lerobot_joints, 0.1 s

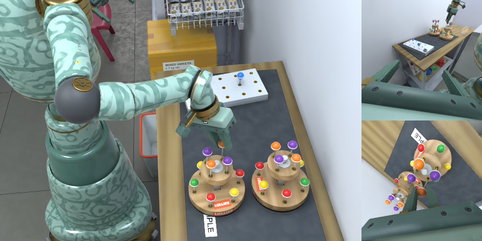R joints 92 115 -112 118 81 -71 8, 245 -591 197, 21 -25 -95, -38 87 -31, 22. L joints 5 65 -42 124 124 -27 96, 315 133 199, 27 -90 -35, -96 -20 -22, 110. Torso joints 452. Base. Camera -205 -1184 1095, 33 59 -73, 84 -54 -6
{"right_j1.pos": 92.4, "right_j2.pos": 114.8, "right_j3.pos": -112.2, "right_j4.pos": 118.4, "right_j5.pos": 80.7, "right_j6.pos": -71.1, "right_j7.pos": 8.2, "right_grip.pos": 20, "left_j1.pos": 5.4, "left_j2.pos": 65.2, "left_j3.pos": -42.1, "left_j4.pos": 124.3, "left_j5.pos": 123.7, "left_j6.pos": -26.9, "left_j7.pos": 96.1, "left_grip.pos": 100, "t1.pos": 452.2, "forward.pos": 0.0, "left.pos": 0.0, "turn_left.pos": 0.0}

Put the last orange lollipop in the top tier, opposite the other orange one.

{"right_j1.pos": 91.9, "right_j2.pos": 113.7, "right_j3.pos": -114.3, "right_j4.pos": 118.3, "right_j5.pos": 76.9, "right_j6.pos": -69.6, "right_j7.pos": 10.8, "right_grip.pos": 17, "left_j1.pos": 5.3, "left_j2.pos": 65.2, "left_j3.pos": -42.0, "left_j4.pos": 124.3, "left_j5.pos": 123.7, "left_j6.pos": -27.0, "left_j7.pos": 96.1, "left_grip.pos": 100, "t1.pos": 452.2, "forward.pos": 0.0, "left.pos": 0.1, "turn_left.pos": 0.0}
